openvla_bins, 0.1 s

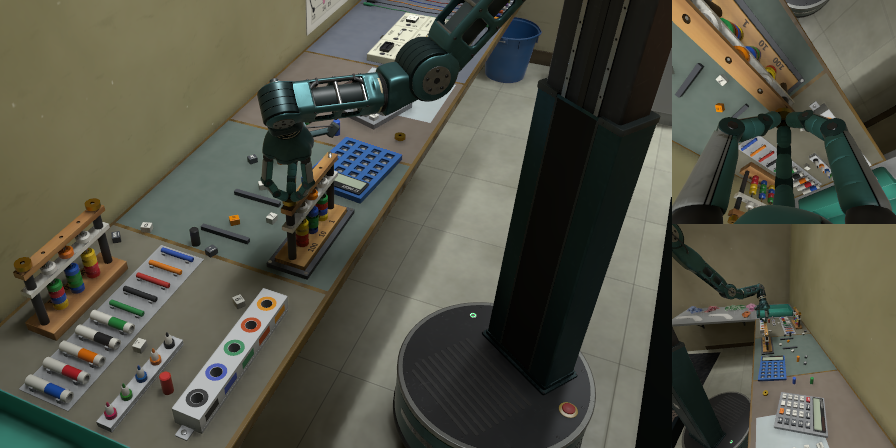R -89 -61 1363, -1 78 63, -10 62 -78, 8, tips 0 -13 152, 10 6 151, -10 6 152. Base. Camera 1008, 0 -77 -63

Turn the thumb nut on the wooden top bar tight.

128 127 127 128 137 135 13 128 129 127 126 126 126 130 126 126 128 128 128
